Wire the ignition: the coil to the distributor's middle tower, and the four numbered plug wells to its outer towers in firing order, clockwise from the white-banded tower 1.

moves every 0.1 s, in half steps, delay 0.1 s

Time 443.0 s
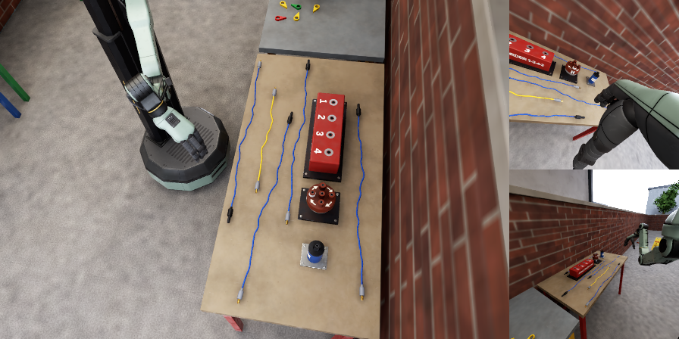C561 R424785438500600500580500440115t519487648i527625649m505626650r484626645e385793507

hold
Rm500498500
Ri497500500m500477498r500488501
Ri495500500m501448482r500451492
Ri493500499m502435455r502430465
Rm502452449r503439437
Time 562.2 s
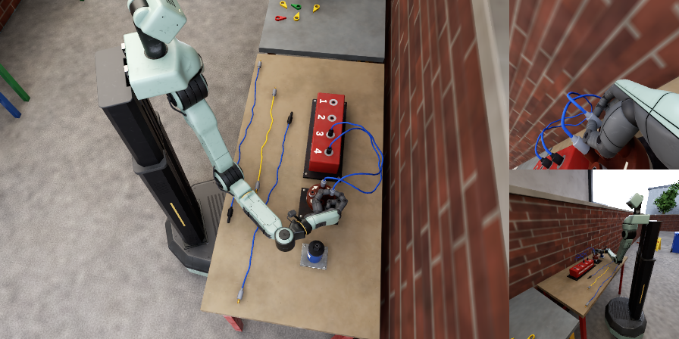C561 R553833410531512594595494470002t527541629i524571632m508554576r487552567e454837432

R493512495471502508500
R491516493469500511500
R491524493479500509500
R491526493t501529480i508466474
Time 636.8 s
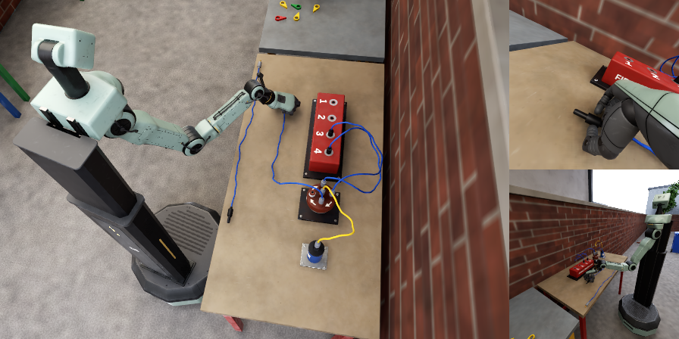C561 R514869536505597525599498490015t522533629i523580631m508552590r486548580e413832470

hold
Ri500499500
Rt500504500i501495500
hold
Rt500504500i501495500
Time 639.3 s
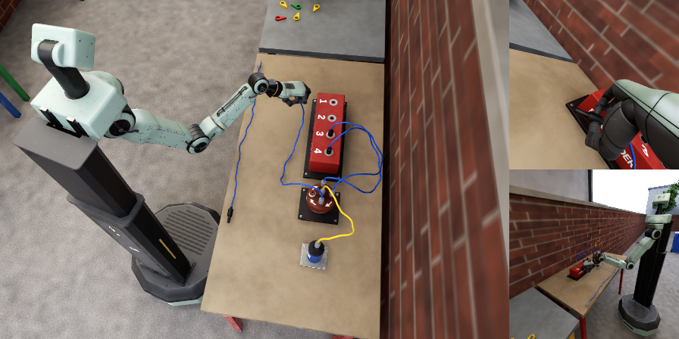C561 R530845525530595497592472526004t521540627i525572630m508554576r486552567e419829471

R531472479475482481500
R531474479475484481500
R529476478473486482500
R529478478473486482500
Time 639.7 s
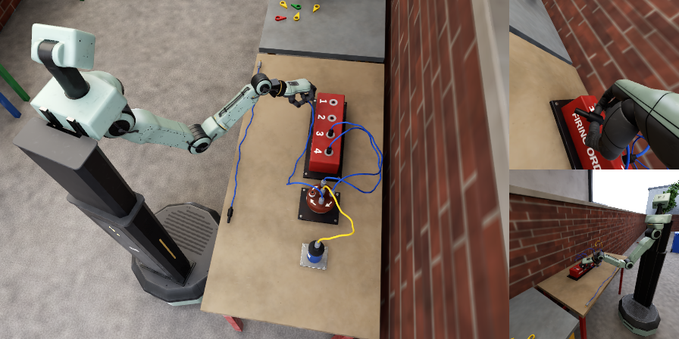C561 R537839520542590486585467542004t521540627i525572630m508554576r486552567e421828470

R531478479473486482500
R531480479473486482500
R529480479473486482500
R529482478471488484500
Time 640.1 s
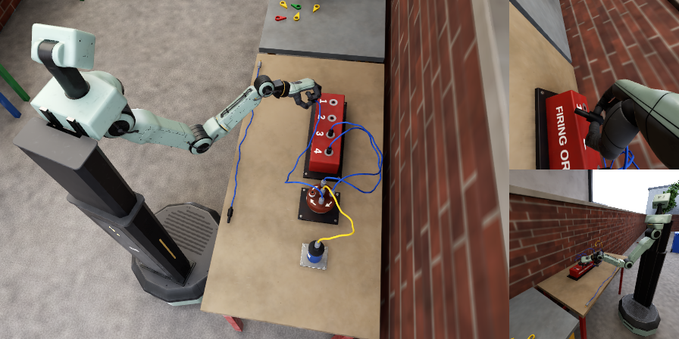C561 R546833514558577472573467559004t521540627i525572630m508554576r486552567e422827469

R531484477471488484500
R531486479471488482500
R529486478471490482500
R529488478471490482500
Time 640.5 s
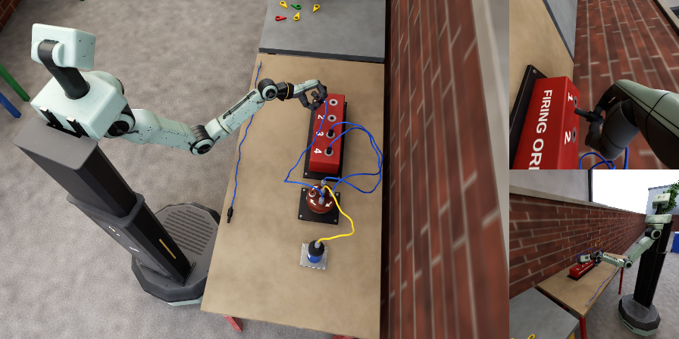C561 R553829509569561462563473572004t521540627i525572630m508554576r486552567e424827468

R529490478469490482500
R529494478469492484500
R531496479471492484500
R529500479473492484500
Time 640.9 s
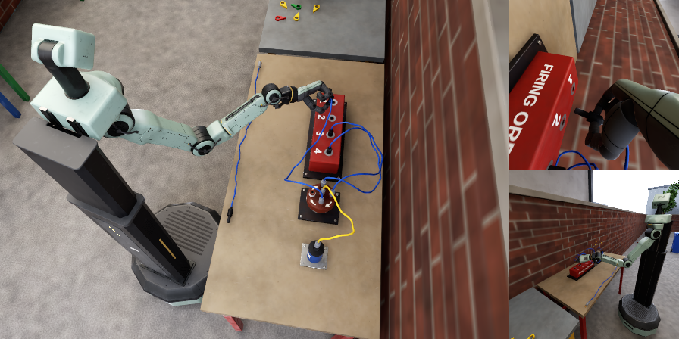C561 R559827505578545456556482581004t521540627i525572630m508554576r486552567e425826466

R524506482476494487500
R514512488482496490500
R509514493489498494500
R505512495493498497500
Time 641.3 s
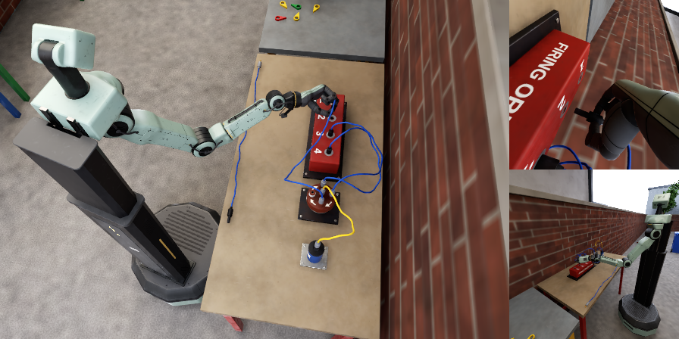C561 R565828500584528453551492586004t522540627i525572630m508554576r486552567e426826465

R502506498
hold
Rt506529484
hold
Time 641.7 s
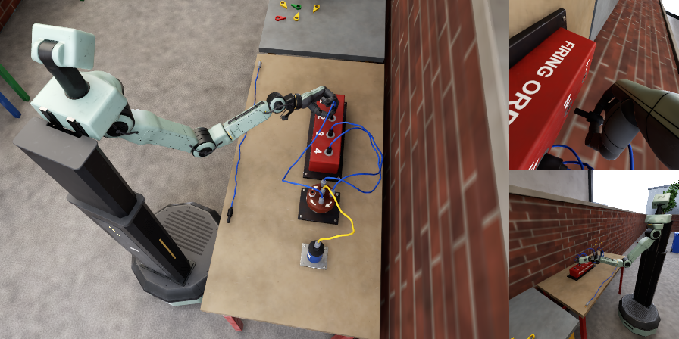C561 R566829500584526453550493586004t522540627i525572630m508554576r486552567e426826465

hold
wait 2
R500508498498500500500
R502516498
R502518498
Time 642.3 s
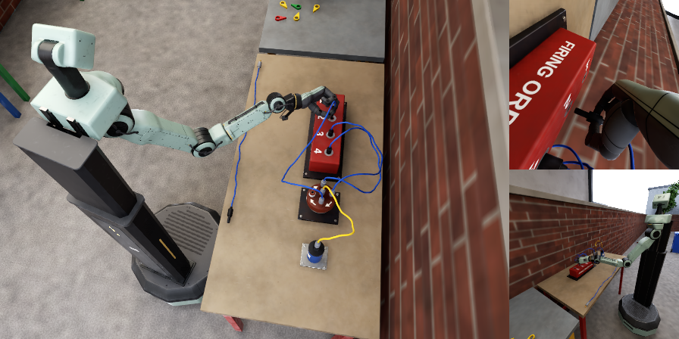C561 R565829500584526453550493586004t522540627i525572630m508554576r486552567e426826465

R500514500
R500512500
R500510500
R500508500
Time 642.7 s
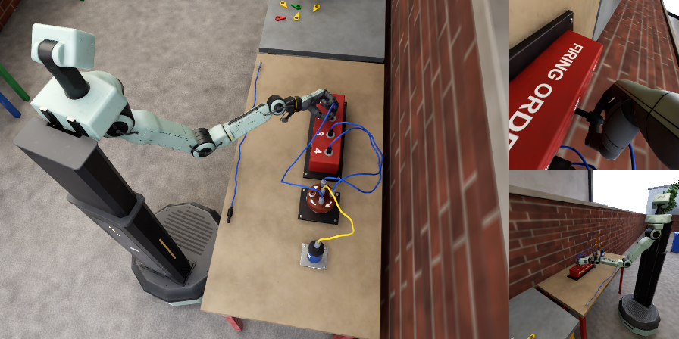C561 R566833500584526453550494586004t522540627i525572630m508554576r486552567e426826464

hold
hold
R498498500
hold
hold
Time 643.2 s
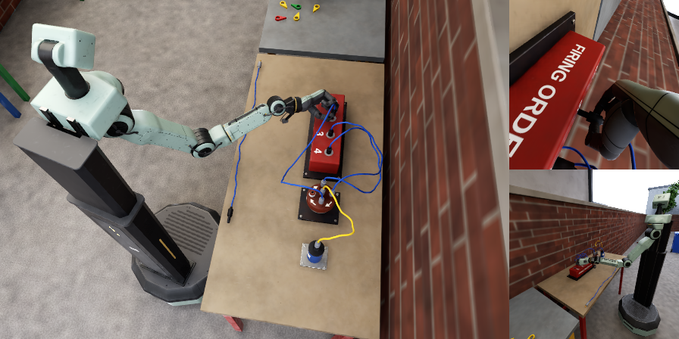C561 R566834500584526453550494586004t522540627i525572630m508554576r486552567e426827464

R500500500
hold
R500500500
R500508500t507529484
R500518500
R498524500
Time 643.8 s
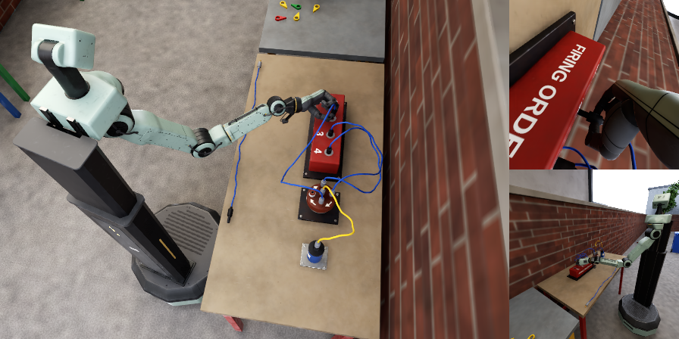C561 R566834500584526453550494586004t522540627i525572630m508554576r486552567e426827464

R498522500
R500520500
R502512502
hold
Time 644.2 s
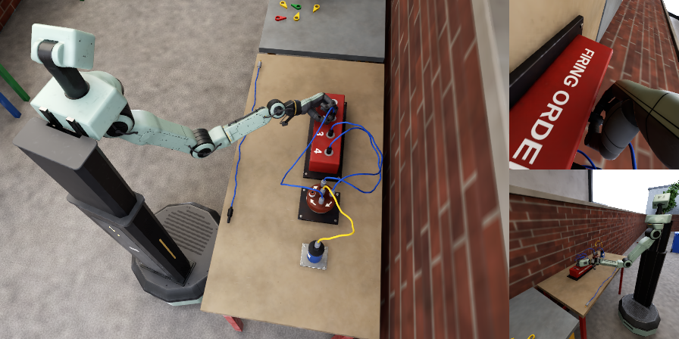C561 R565839500584525453550494586004t522540627i525572630m508554576r486552567e425827464

R502504500500500502500
hold
hold
hold
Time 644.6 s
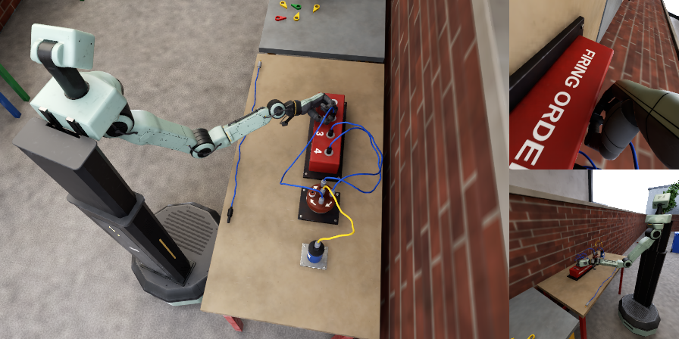C561 R565839500584526453550494586004t522540627i525572630m508554576r486552567e425827464

R500512500
R500520500
R500528500
R500536500
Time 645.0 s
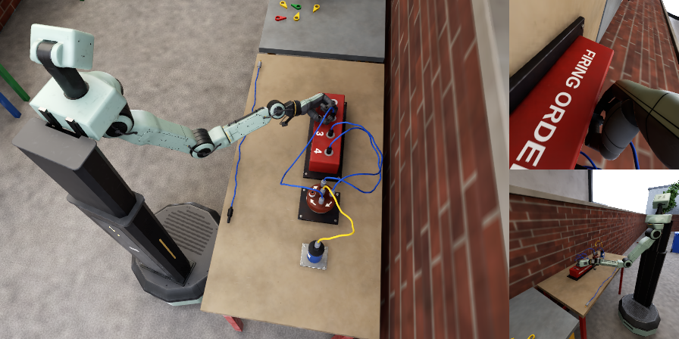C561 R565839500585525453550493586004t521540627i524572630m508554576r486552567e425827464

R500538500t505529482
R500540500
R502540500
hold
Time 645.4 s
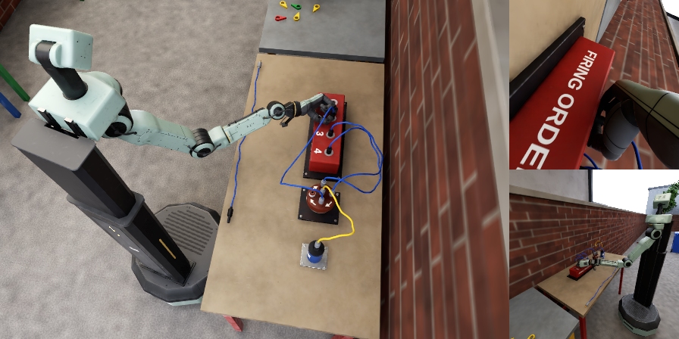C561 R565840500585526453550492586003t518540626i524572630m508554576r486552567e425827464

hold
R500514500
R500494500
R500494500
R500494500
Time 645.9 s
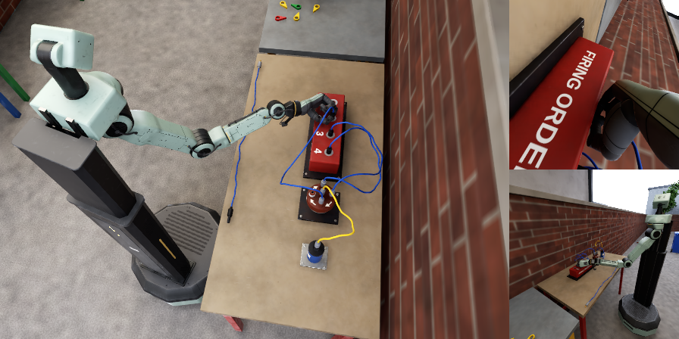C561 R565840500584527453550493586003t519540626i524572630m508554576r486552567e425827464

hold
hold
hold
hold
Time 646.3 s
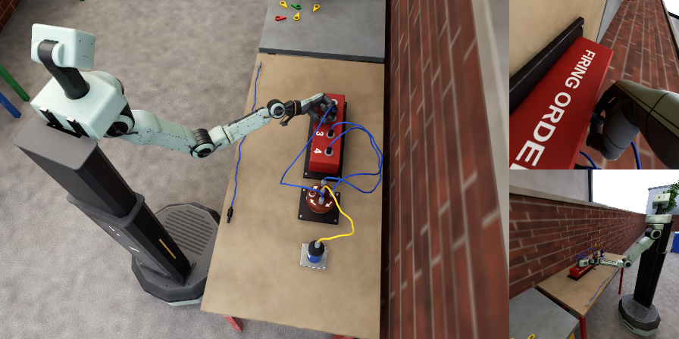C561 R565839500584526453550494586004t519540627i525572630m508554576r486552567e425827464

R500500500t503515493i503484492
Rt499500500i500499500
Rt500499500i499500500
Ri498500499
R502490502498500498500t500499499i499500499
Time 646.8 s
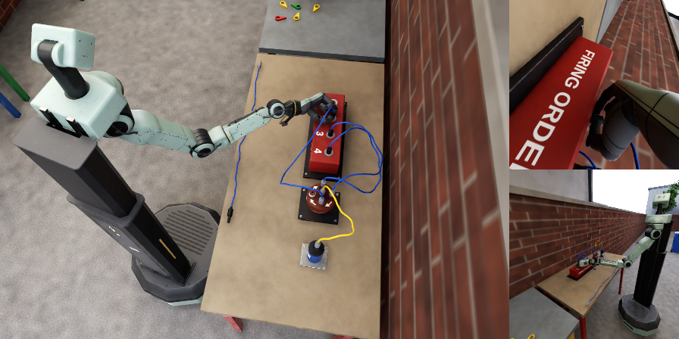C561 R565839500584526453550494586006t519539627i525574631m508554576r486552567e425827464

R502480502497500494500
R500474502499500492500t500496499i500503499
R498474502499500494500t500496499
Ri500503500
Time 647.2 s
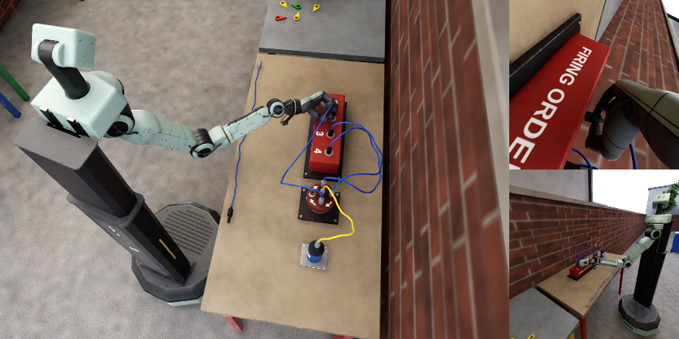C561 R565836500585523453550493586008t520537627i524575630m508554576r486552567e425827464

R500496500t500499501m500499503r500499503
Rt501501502i499501501m500499508r500499506
Rt502501502m500499510r500499506
Rm500499508r500499506
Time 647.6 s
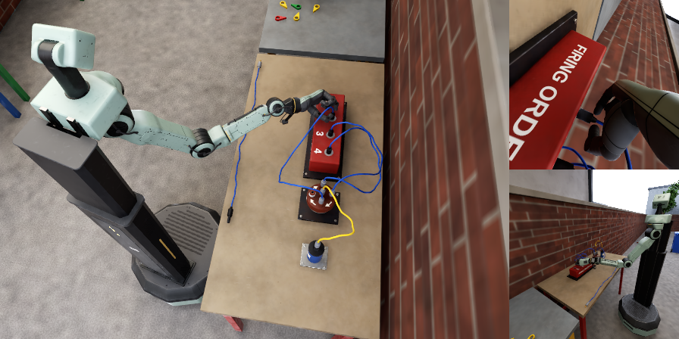C561 R565834500585522453550493586012t520534627i524577630m508553579r486551570e425827464

Rm500500506r500498505
Rr500498505
Rr500498504
Ri500499500m500500501
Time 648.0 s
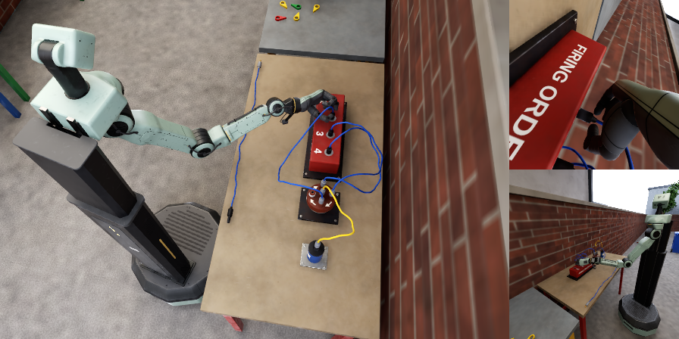C561 R565834500585521453550493586011t522535628i523578630m508552588r486549577e425827464

Rt501504500i501496500m500500501
Ri501495500
Ri500495500
Rt500502500i500495500
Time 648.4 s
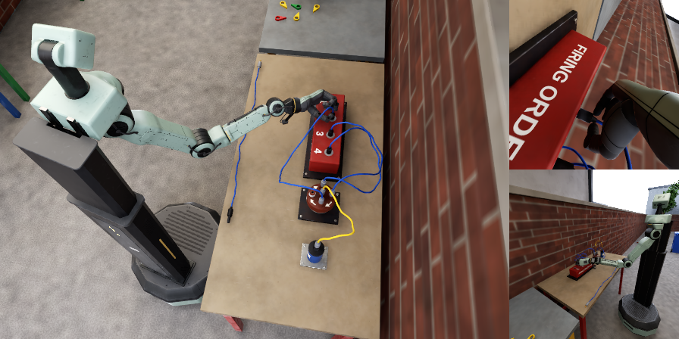C561 R565834500585522453550493586007t522537628i524575631m508552589r487548580e425827464

Rt500502500i500495500
Ri501495500
Rt500502500i501495500
Rt500504500i501495500
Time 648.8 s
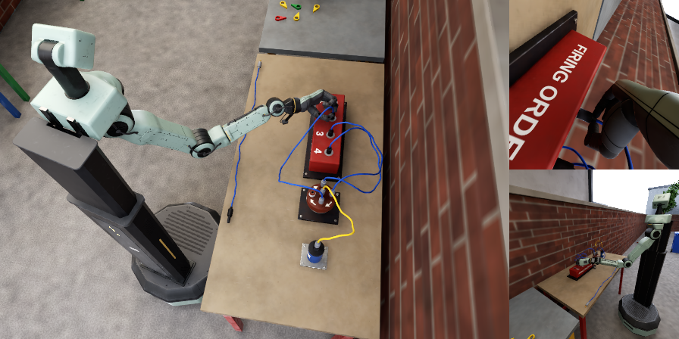C561 R565834500585522453550493586002t522540628i524569631m508552589r487548580e425827464

Rt500499500i500498500
Rt501508496i501493495m500500499r500500499
Rt502518490i503483488m500500496r500500497
Rt504528483i506476481r500500496
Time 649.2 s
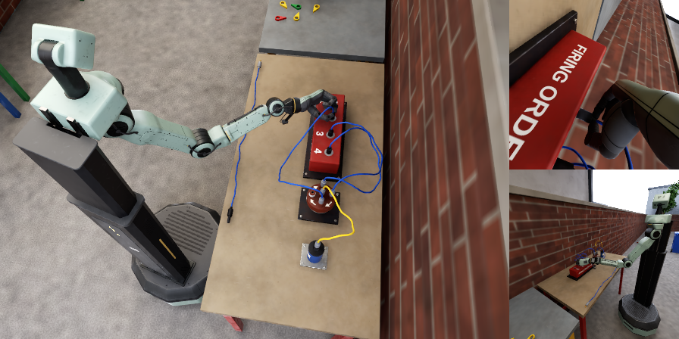C561 R565834500585522453550493586000t522540629i525566631m508552589r487548580e425827464

Rt504529482i506474480m500500496
Rt505530481i506472479m500500496r500500496
Rm500500496
Rm500500496r500500497
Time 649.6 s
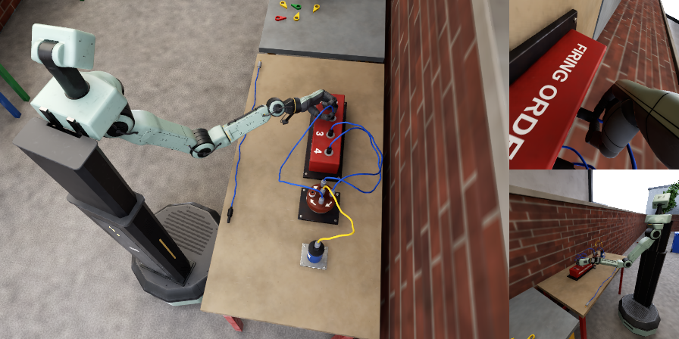C561 R566833500585522453550493586000t523544627i525565629m508552584r487548575e425827464

Rt505530480i507471478m500500496r500501497
hold
Rm500500497r500501497
R500496500
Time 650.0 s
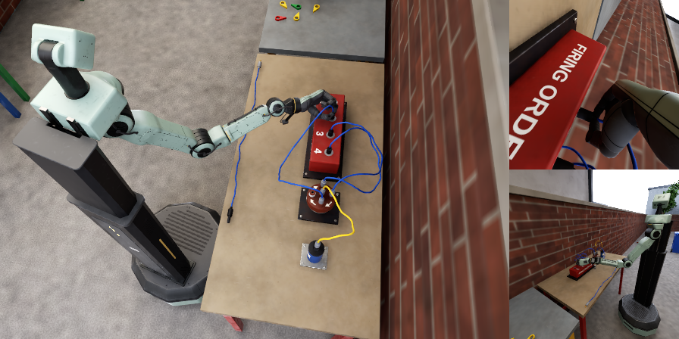C561 R565834500585522453550493586000t522544627i525565630m508553579r487549571e425827464

R500490500m500501498r500501498
R500486502
R500486500
R500494500500500498500m500501499r500502499
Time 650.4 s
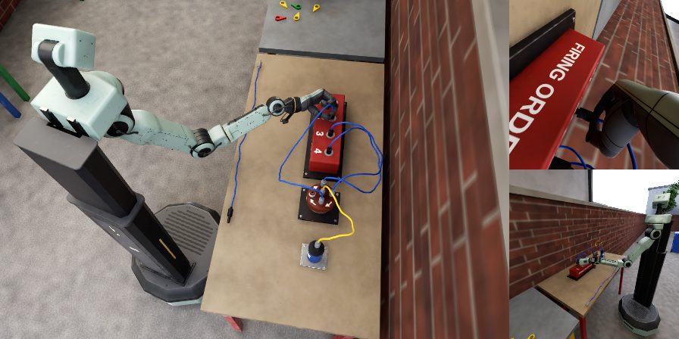C561 R566832500585522453550493586000t522544627i525565630m508553577r486550569e425827464

R498506500
R498522500
R500532500
R500536500
